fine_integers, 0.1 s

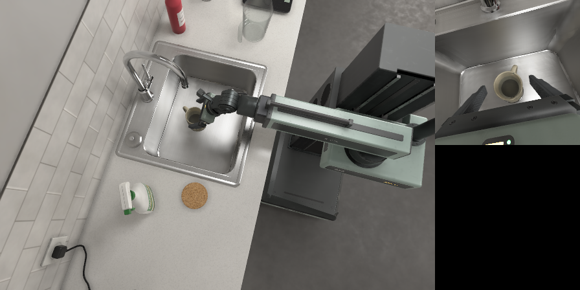R 52 -674 858, 1 -54 -84, -100 0 0, 110. Camera 431 -469 1979, -23 -7 -97, -26 97 -1
5164,-67428,85789,19006,-18935,5652,10989

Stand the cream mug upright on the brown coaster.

5253,-67386,83160,18893,-18821,5811,10989
